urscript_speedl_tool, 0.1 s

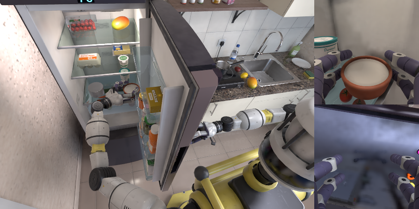R 238 987 544, -95 10 -30, -4 -98 -20, 129, tips 29 -78 235, 29 77 235, -29 78 235, -29 -78 235. L -163 964 982, 63 11 77, 77 0 -63, 87, tips 29 61 234, 29 -52 233, -29 -76 235, -29 76 235. Camera 1023, 5 76 64, 100 -6 0

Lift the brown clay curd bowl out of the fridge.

speedl(in_tool([0.000, 0.000, 0.000, 0.00, 0.00, 0.00]), a=5) # right
rq_move(91) # right
set_thumb([0.000, 0.000, 0.000]) # right
set_index([0.000, 0.000, 0.000]) # right
set_middle([0.000, 0.000, 0.000]) # right
set_ring([0.000, 0.000, 0.000]) # right
speedl(in_tool([0.000, 0.000, 0.000, 0.00, 0.00, 0.00]), a=5) # left
rq_move(238) # left
set_thumb([0.000, -0.043, -0.013]) # left
set_index([0.000, 0.043, -0.022]) # left
set_middle([0.000, 0.052, -0.030]) # left
set_ring([0.000, -0.052, -0.030]) # left
